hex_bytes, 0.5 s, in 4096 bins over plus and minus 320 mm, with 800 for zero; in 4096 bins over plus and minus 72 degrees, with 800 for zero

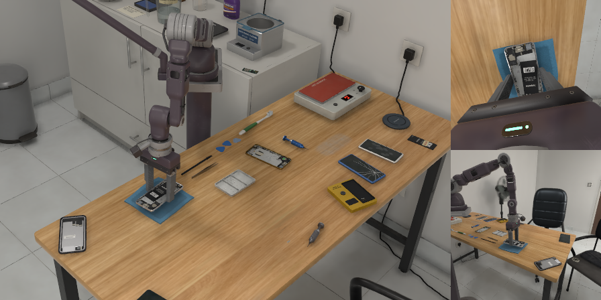R -153 1114 1333, -3 100 -4, -81 0 59, 68. Camera 1150, 2 58 81, 100 -3 0

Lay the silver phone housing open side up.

80081A8617FB7FF81F6FB
